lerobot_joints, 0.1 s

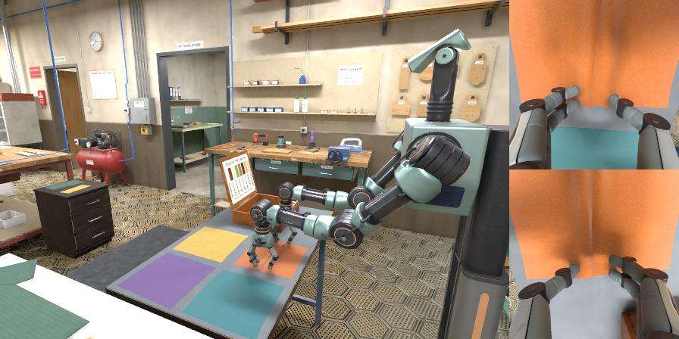R joints 31 -12 64 -5 -94 6, 578 -120 826, 2 9 -100, 100 -1 2, 41, tips 0 -30 145, 12 29 147, -12 28 147. L joints 33 -14 60 -7 -92 6, 585 96 825, 2 -9 -100, -100 1 -2, 42, tips 0 30 145, 12 -29 146, -12 -29 146. Torso joints 766. Base. Camera 191 1013 1458, 41 -88 -24, -91 -42 0
{"right_j1.pos": 30.6, "right_j2.pos": -11.6, "right_j3.pos": 64.3, "right_j4.pos": -5.2, "right_j5.pos": -93.8, "right_j6.pos": 5.9, "right_grip.pos": 33, "right_thumb_x.pos": 0.0, "right_thumb_y.pos": -29.9, "right_thumb_z.pos": 145.4, "right_index_x.pos": 11.5, "right_index_y.pos": 28.8, "right_index_z.pos": 146.7, "right_middle_x.pos": -11.5, "right_middle_y.pos": 28.4, "right_middle_z.pos": 146.6, "left_j1.pos": 32.8, "left_j2.pos": -13.8, "left_j3.pos": 60.1, "left_j4.pos": -6.5, "left_j5.pos": -91.6, "left_j6.pos": 6.5, "left_grip.pos": 33, "left_thumb_x.pos": 0.0, "left_thumb_y.pos": 30.2, "left_thumb_z.pos": 145.2, "left_index_x.pos": 11.5, "left_index_y.pos": -28.8, "left_index_z.pos": 146.3, "left_middle_x.pos": -11.5, "left_middle_y.pos": -28.6, "left_middle_z.pos": 146.5, "t1.pos": 766.2, "forward.pos": 0.0, "left.pos": 0.0, "turn_left.pos": 0.0}

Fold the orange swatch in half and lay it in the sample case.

{"right_j1.pos": 30.4, "right_j2.pos": -11.7, "right_j3.pos": 63.5, "right_j4.pos": -5.7, "right_j5.pos": -92.4, "right_j6.pos": 5.9, "right_grip.pos": 33, "right_thumb_x.pos": 0.0, "right_thumb_y.pos": -30.2, "right_thumb_z.pos": 145.4, "right_index_x.pos": 11.5, "right_index_y.pos": 29.2, "right_index_z.pos": 146.8, "right_middle_x.pos": -11.5, "right_middle_y.pos": 28.8, "right_middle_z.pos": 146.7, "left_j1.pos": 32.9, "left_j2.pos": -13.8, "left_j3.pos": 58.8, "left_j4.pos": -6.5, "left_j5.pos": -90.4, "left_j6.pos": 6.6, "left_grip.pos": 33, "left_thumb_x.pos": 0.0, "left_thumb_y.pos": 30.2, "left_thumb_z.pos": 145.3, "left_index_x.pos": 11.5, "left_index_y.pos": -29.2, "left_index_z.pos": 146.4, "left_middle_x.pos": -11.5, "left_middle_y.pos": -29.0, "left_middle_z.pos": 146.6, "t1.pos": 766.2, "forward.pos": 0.1, "left.pos": 0.0, "turn_left.pos": 0.0}
